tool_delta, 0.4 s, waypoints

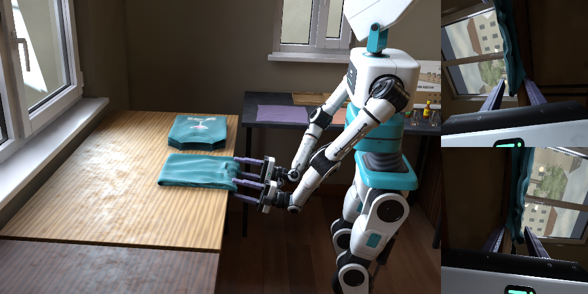R 82 874 1828, -99 -15 7, 15 -99 -1, 55. L 67 875 1627, -97 -22 8, -22 97 2, 54. Base. Camera 1651, 1 39 92, 100 -2 0

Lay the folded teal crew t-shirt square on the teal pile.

R500505502497500500493 L500494503502500500492 B500500500
